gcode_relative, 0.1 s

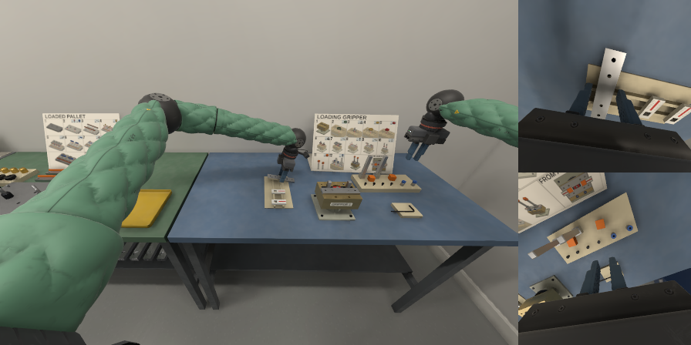R 889 -456 181, 0 0 -100, -1 -100 0, 18. L 840 65 29, -5 21 -98, -98 -22 0, 44. Base. Camera 151 16 545, 79 19 -58, 23 -97 -1

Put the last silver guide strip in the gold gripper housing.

T2 G91 G1 X0.0 Y0.0 Z0.0 A0.0 B0.0 C0.0 S4.5
